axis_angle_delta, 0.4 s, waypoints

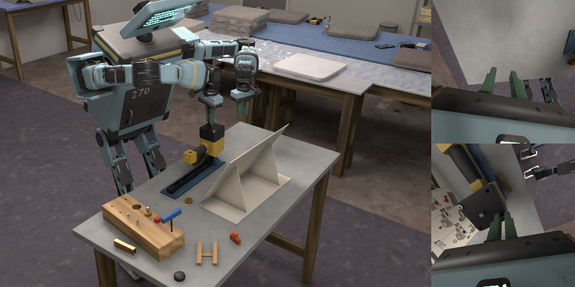R 392 98 201, 0 0 -100, -99 10 0, 9. L 360 338 146, 1 0 -100, -16 -99 0, 29. Base. Camera 1638 -1111 1042, -62 62 -48, 70 71 2

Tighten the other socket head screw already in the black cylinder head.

right position: 0.1 0.1 0.1; rotation: 0.01 0.00 -1.00 51.8; gripper: 0.0
left position: 0.0 0.0 0.0
base: 0.0 0.0 0.0
